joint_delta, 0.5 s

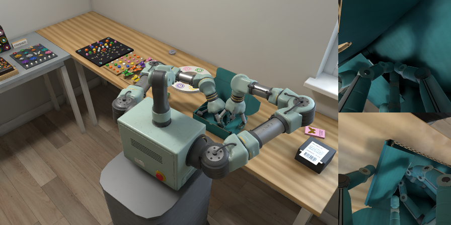R joints 104 29 -100 113 128 -95 32, 441 -86 79, 2 5 -100, 18 98 5, 77, tips 0 -48 147, 39 22 147, -40 24 147. L joints 84 27 -91 104 -99 64 136, 449 -47 23, -9 -58 -81, 13 80 -59, 0, tips 0 7 147, 7 -5 146, -7 -4 147. Torso joints 244. Base. Camera -520 -487 1032, 58 48 -66, 62 -78 -3

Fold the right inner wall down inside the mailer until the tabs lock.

R488501499497492506496499t500503500i500500500m500500500 Lt500497498i496502498m504501498 B500500500
